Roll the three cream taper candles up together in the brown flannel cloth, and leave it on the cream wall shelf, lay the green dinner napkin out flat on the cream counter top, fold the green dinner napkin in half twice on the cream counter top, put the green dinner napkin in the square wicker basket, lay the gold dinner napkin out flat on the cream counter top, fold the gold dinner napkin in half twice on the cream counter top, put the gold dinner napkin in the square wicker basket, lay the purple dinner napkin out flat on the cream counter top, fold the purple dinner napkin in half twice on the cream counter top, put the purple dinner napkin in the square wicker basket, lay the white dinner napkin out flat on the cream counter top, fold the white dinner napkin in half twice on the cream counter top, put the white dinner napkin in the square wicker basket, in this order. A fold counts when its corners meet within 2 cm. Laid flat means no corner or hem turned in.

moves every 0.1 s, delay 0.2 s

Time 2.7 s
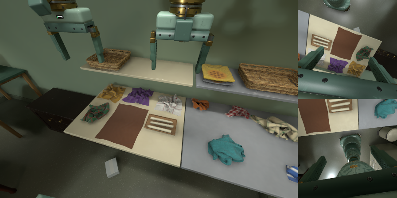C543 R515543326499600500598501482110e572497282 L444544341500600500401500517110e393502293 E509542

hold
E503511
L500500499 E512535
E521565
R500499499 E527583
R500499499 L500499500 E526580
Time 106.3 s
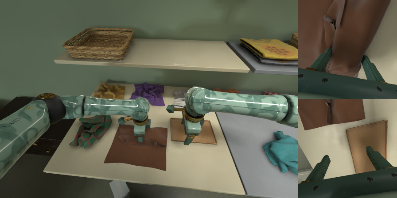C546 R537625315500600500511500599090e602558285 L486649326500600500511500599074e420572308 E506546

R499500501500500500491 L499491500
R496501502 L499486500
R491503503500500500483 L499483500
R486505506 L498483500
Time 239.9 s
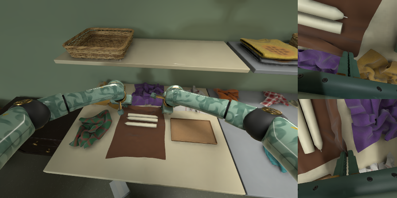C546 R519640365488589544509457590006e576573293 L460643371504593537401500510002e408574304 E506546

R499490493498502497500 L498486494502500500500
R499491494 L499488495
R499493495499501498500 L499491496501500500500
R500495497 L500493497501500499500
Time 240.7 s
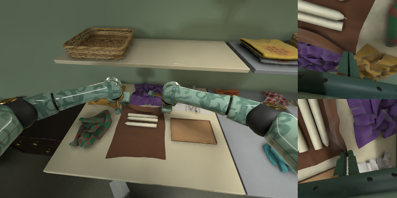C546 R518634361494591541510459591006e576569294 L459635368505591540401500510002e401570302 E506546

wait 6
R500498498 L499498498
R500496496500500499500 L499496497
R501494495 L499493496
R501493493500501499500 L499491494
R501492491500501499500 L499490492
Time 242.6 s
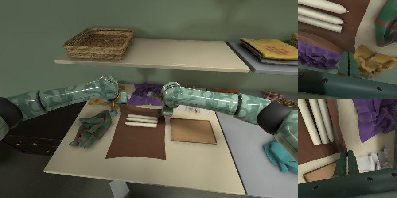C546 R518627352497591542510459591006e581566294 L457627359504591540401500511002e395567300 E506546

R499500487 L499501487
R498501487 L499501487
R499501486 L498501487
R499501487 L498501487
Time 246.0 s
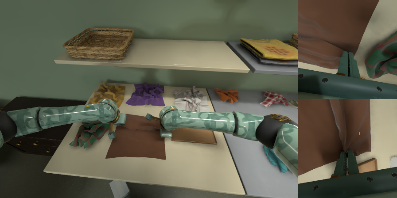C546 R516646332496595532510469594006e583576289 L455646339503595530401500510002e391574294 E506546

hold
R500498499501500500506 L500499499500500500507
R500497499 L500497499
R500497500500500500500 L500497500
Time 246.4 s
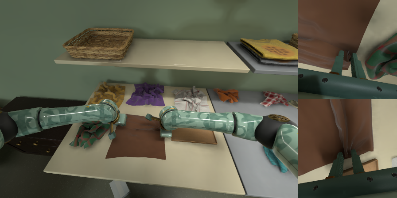C546 R516647332497595531510469595026e582576289 L455647340503595530401500510026e391575294 E506546

L500498500
hold
hold
R500496498 L500496498
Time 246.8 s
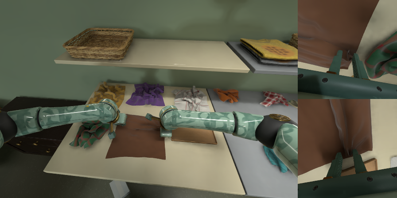C546 R516646332496595531510469595026e582576289 L455646340503595530401500510026e391574294 E506546

R500491497 L500491497
R501485496 L500486495
R501482495 L500484494
R500482495e505488504 L500484493
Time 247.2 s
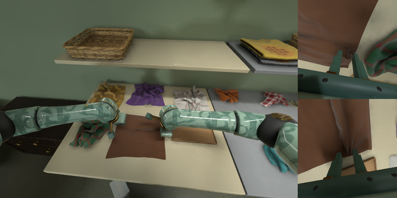C546 R516643331496595532510469595026e583575289 L455644339503595530401500510026e390573294 E506546

R499485494e503489504 L500486492
R500490493500502501500 L500492491
R499496492500505502500 L500496492500500500503
R499499492500508502500 L500499491
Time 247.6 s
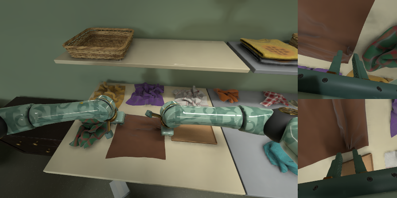C546 R516636329496595532511469594026e585571290 L455637335503595531401500510026e388571293 E506546

R499500492500510503503 L501500490501500500500
R498501490500511504500 L501501488
R498501488500512504500 L501501487
R498501488500514504500 L500501487
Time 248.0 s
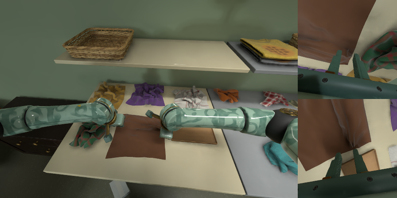C546 R515636326496595532524469592029e586571290 L455637331503595531401500510029e387570292 E506546

R497501487501515505500 L500501486501500500503
R496501486501516505500 L500501485
R497501486500517505503 L501501485501500500500e498499498
R497502486500517505500 L501501484
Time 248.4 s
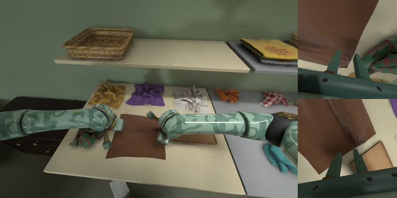C546 R514637320497594534545471585029e586573289 L455637326504595532401500510032e385571291 E506546

R497502485500517506500 L500501484501500500500
R496502484501518506500 L500502484
R496502485501518506500 L501502484501500500503
R496502485500518506500 L501501484
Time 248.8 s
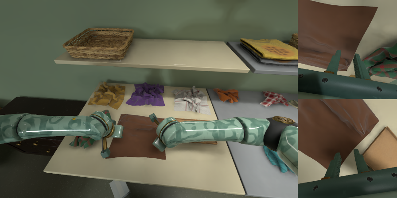C546 R513638314498594535568476570032e585577288 L455638319504594533401500510032e384572289 E506546

R496502486500518506503 L500501485
R496502486500518506500 L500502485501500500500
R497502486501518505504 L501502486
R497501486501517505500 L501501486
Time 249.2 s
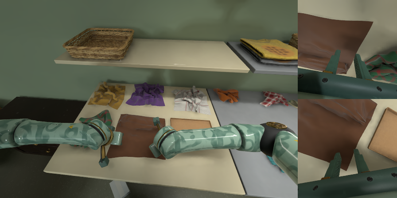C546 R511639308499593536586482548032e583581286 L456639312504594534401500510035e383574287 E506546

R497501487500517506505 L501501487501500500503
R497502489500516505500 L500501489
R497502490500516505500e494506499 L500501489
R498501491500515505500 L500501490
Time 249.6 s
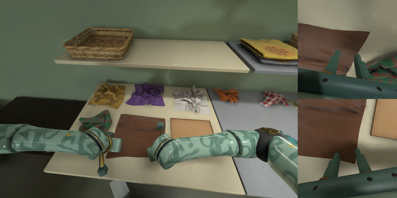C546 R509640302501593537597489524037e581586284 L456640307504593536401500510038e383576286 E506546

R498501492501514504500 L501501491501500500500
R498501493501512504500 L501501493
R499500494500511504503 L500501495
R500500497500509503500 L500500497500500500503
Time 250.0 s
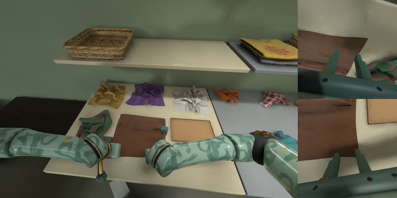C546 R508640299503593538600496502037e578588283 L456640303504593537401500510038e383577285 E506546

R500500499500507502500
L500500499
R500500499500501500500
hold
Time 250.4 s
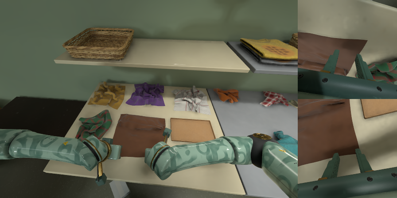C546 R508640297504593537599500490040e578590282 L456640302504593537401500510041e383578284 E506546

hold
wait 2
R500500500497500500500 L500500498498499500500
R500501499494500501500 L499501497495497500500
R501503499492500501500 L498504497492495500500
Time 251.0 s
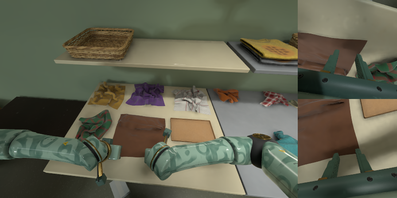C546 R508640297504593537599500490040e577590282 L456640302504593537401500510041e383578284 E506546

R501505499491500501500 L497505495490494499500
R500506499490500501500 L496506494489494499500
R500506499490500501500 L495507494489494500500
R501506499490500501500 L496507494490495500500
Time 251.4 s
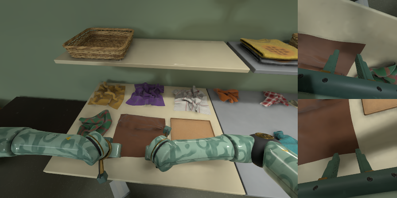C546 R508642297503596527599500489040e578590282 L455642300502596527400501504041e383577285 E506546

R501506498490500501500 L497507494490495500500
R500506498491500501500 L498507495491495499500e501496503
R500506499493500500500 L499506497493496499500
R500506499496500500500 L499506498
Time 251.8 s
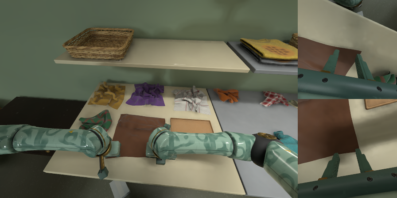C546 R508645297501599512599500489040e579589282 L453645298500599512400501495041e383576285 E506546

R500506500 L500506499
R500506500 L500506499
R500506500 L500506499
R500505499 L500505500
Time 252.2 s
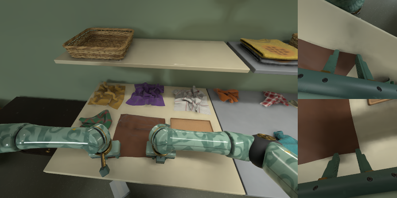C546 R508647296501600505599500489040e579590281 L453648297501600505400501492041e383576286 E506546

R500503499 L500503500
L500502500
R500501500
hold
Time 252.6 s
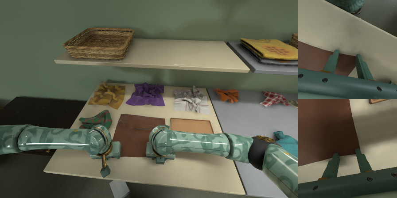C546 R508649297501600505599500489040e578591281 L453650297501600505400501492041e383577285 E506546

L500502500500500500497
L500502500500500500496
hold
L500501500500500499503
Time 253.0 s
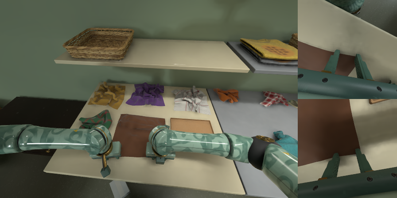C546 R508649297501600505599500489040e578591281 L453650297500600505400500492037e384577286 E506546

R500501500500500500490 L500501500500500499496
R500501500500500500490 L501502500
R500501500500500500490
R500501500500500500504
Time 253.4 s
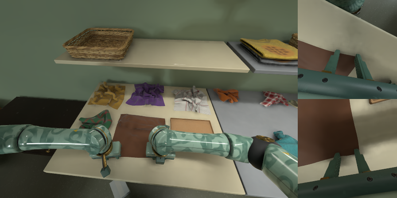C546 R508649297501600505599500489030e578591281 L453650297500600505400501492033e383577286 E506546

hold
R500501500
R500501500500500500490 L501501500500500500493
R499501500500500500490
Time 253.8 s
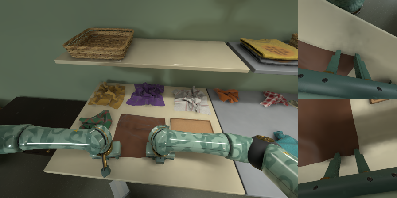C546 R508649297501600505599500489034e578591281 L453650297500600505400501492033e384577286 E506546

L502501500500500499495
R498501500500500500497 L502501500
R497501500500500500490 L503501500500500500493
R497501500 L503501500
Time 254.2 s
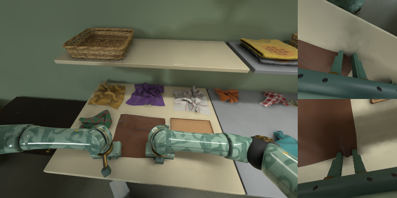C546 R508649297501600505599500489024e578591281 L453650297500600505400501492021e384577286 E506546

R498501500500500500496 L504501500500500499496
R498501500 L504501500
R497501500500500501496 L503501500500500500496
R497501500 L502501500
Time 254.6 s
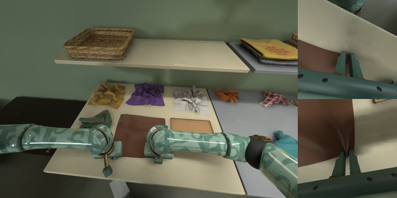C546 R507649297501600505599499489010e577591281 L455650297501600505400501492011e385578287 E506546

R498501500500500500505 L502501500500499500504
hold
hold
R500501499500500500497
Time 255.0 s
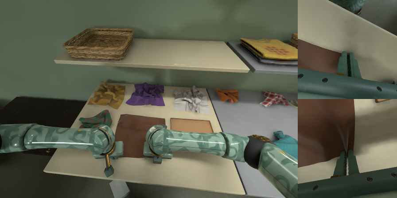C546 R506649297501600505599500489006e576592281 L456650297500600505400501491005e386578287 E506546

L500501500500500500495
R499501500 L501501500
hold
hold
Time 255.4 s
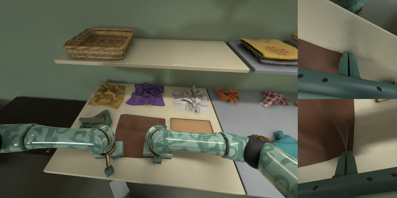C546 R506649297501600505599500489002e576592281 L456650297500600505400501491002e386578287 E506546

hold
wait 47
R500501498 L500501498500501500500
R500501497 L500501497
R500500494 L499500494
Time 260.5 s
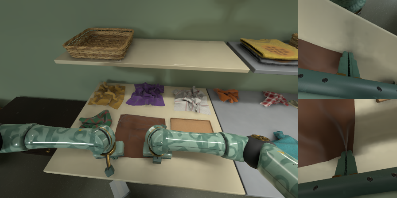C546 R505649297501600505599500489002e576592282 L456650297500600506400501491002e386578287 E506546

R500499491 L499500491499501500500
R500499490 L498499490
R500498489 L498498489500501500500
R499497489 L499498489500501500500
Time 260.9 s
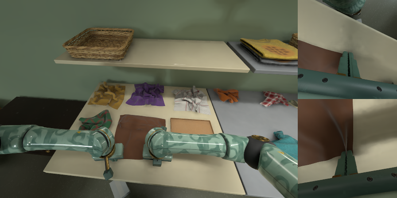C546 R505649294501600505599500490002e576592281 L456650294500600505400501493002e386578287 E506546

R499497489 L499497488500502501500
R499496490 L499497489
R500496491 L499496491500501500500
R500496494 L499496494500501500500
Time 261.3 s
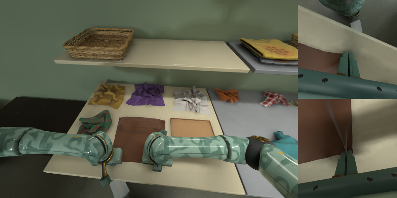C546 R505648290501600505599500489002e576592281 L455649290500600505400500495002e385579285 E506546

R500496496 L499496496
R500494499 L500494499500501500500
R500491501 L500490501500502500500
R500487504 L500486504
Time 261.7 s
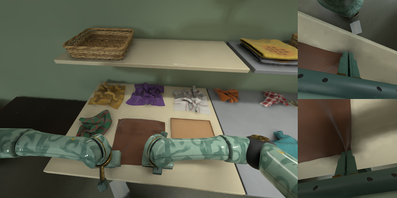C546 R505647287501600505599500489002e576592281 L455647287500600505400500496002e384578285 E506546

R501484505 L500482506500501501500
R501482507 L500479508500501501500
R502480509 L501477510500501500500
R501478510 L501475512499501500500
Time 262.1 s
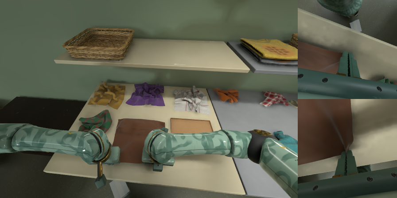C546 R505641289501600505599500489002e576588284 L455640289500600505400500498002e384575287 E506546

R501478511e501486509 L501474512499501500500
R501478512e500487508 L501475513500502500500
R502479512 L502476514
R502481513 L502479515500501500500
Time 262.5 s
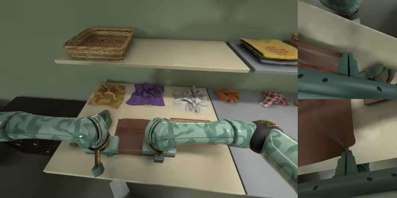C546 R505631294500600505599500489002e577582288 L455630295500600505400500500002e383569290 E506546

R502483513 L501482515500501500500
R501485515501500500500 L501484517501502500500
R501486517502500499500 L502485519502502500500
R502486519503500499500 L503486522503502500500
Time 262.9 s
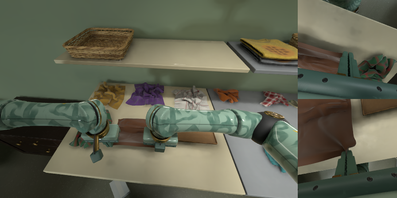C546 R506623300500600505599500489002e577575291 L456621301500600505400500502002e384563293 E506546

R502486521503500500500 L502486524504502500500
R502487523503500500500e500495502 L502487526504502500500
R502488524504500500500 L503488528504503500500
R502490525504500499500 L503489529504503500500
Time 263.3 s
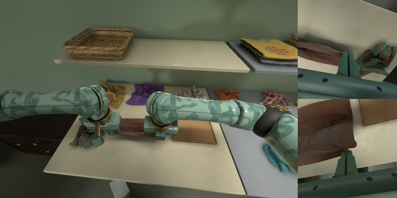C546 R507617308501600509599500489002e577570294 L457615311501600510400500505002e385559295 E506546

R503491526504500499500 L503490529504502500500
R502493525504500500500 L502493528504502500500
R502496523504500500500 L503496526504502500500
R502499522505500500500 L503499526505502500500
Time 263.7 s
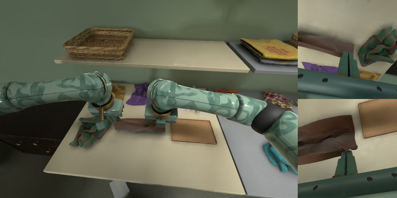C546 R508613319502599514599500489002e577568295 L458611324501599514400500509002e388557298 E506546

R502502522506500500500e497508498 L502501526505501499500
R502505521505500500500e496511497 L502504525505500499500
R502506522505500499500 L502507525506500499500
R502509521506500499500 L503509526506500499500
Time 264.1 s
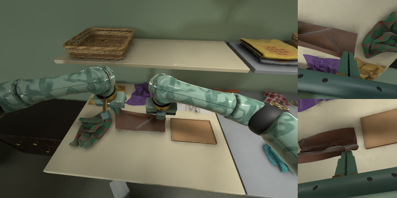C546 R509613329502598521599500490002e576569294 L459611336502598520401500511002e390558300 E506546

R502510521506500500500 L503510525506500499500
R502511520506500500500 L503511523506500500500
R501511519506500500500 L502512521505500500500
R501512517505500500500 L502512519505500499500
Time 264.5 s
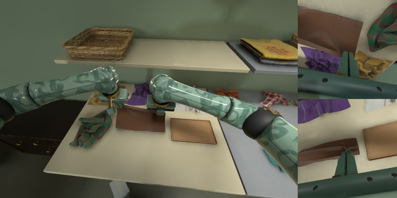C546 R511617339503596528599500490002e574573293 L461615347503596528401500511002e393562301 E506546

R501513514504500500500 L502512517504500499500
R501514513 L502514514
R501515512 L501515513
R501517511 L501518512
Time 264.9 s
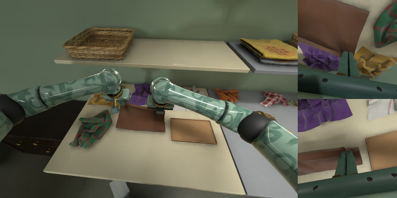C546 R511623346504594534599500489002e572576292 L462621355503594533401500511002e397566302 E506546

R500519511 L501519511
R500521510 L502520510
R501520509 L502520509
R501518508 L501518508
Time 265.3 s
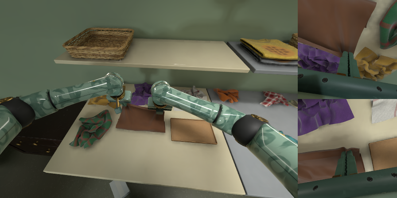C546 R512631351504594534599500489002e569579292 L462629360503594533401500510002e400570302 E506546

R500516506 L500516506
R500512504 L500511504
R501507503 L501507502
hold
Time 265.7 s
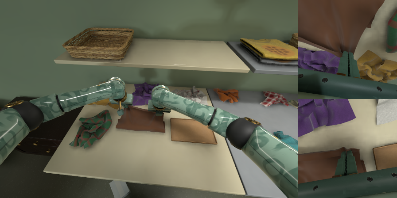C546 R512639355504594534599500489002e566582291 L462637364503594533401500511002e404574302 E506546

R500500500 L500500500
hold
hold
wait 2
R500500500 L500501500
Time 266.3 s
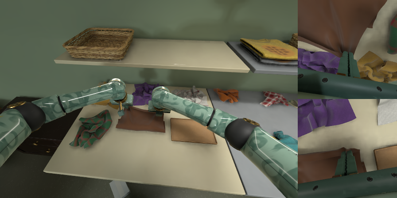C546 R512640355504594534599500489002e565582290 L462638364503594534401500511002e405574302 E506546

R500501501 L500502501
R501502502499500500500 L500504503
R501503504 L500505504
R501504505 L500506505499500500500
R502505505499500500500 L500507506
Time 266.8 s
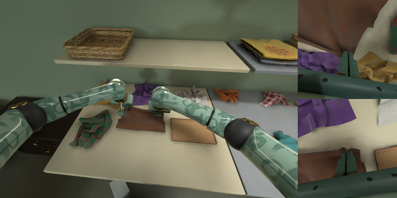C546 R512641356504594533599500489002e564582291 L462639365503594533401500511002e405575302 E506546

R502506506 L500508507
R501506506 L500508507500500500500
R501505506500500500500 L500508506499500500500
R502505505 L500508506
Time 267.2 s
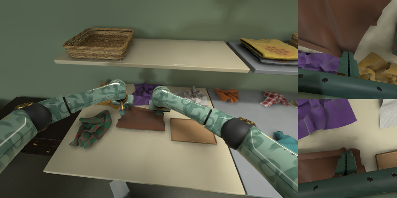C546 R513644359504595532599500489002e562582291 L462643368503595532401500510002e408576303 E506546

R502504505499500500500 L499507506
R501504504 L500505505500500500500
R501502503 L499504503
R501502502500500500500 L499502501
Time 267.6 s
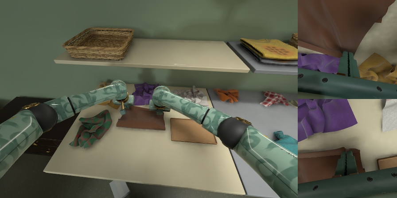C546 R513646361503595531599500489002e560582291 L462646371503595531401500511002e411577303 E506546

L500501501
L500500500
L500499500499500500500
hold
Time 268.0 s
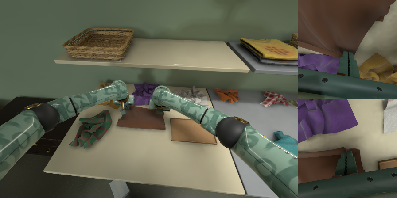C546 R514647362503595531599500490002e558582291 L462647372503595531401500510002e413578304 E506546

hold
R501501499500500500510 L500501499500500501510
R500502499500500500518 L500502499500500500518
R500501501 L500502501
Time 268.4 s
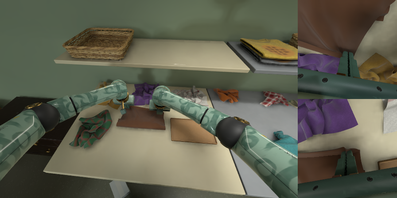C546 R514647362503595531599500490002e558582291 L462647372503595530401500510005e413578304 E506546

R500500502500500500508 L500500502501500500508
R500499502 L501499502
R499498502 L501499502500500500500
hold
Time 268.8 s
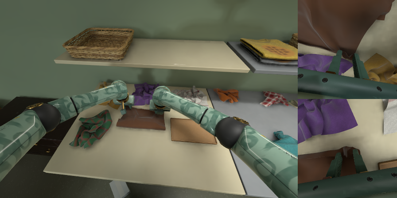C546 R514648363503595531599500490028e558582291 L462648372503595531401500511028e414578304 E506546

hold
hold
R501496498500498499500 L499496498501500500500
R500492495501495498500 L498492496502500500500
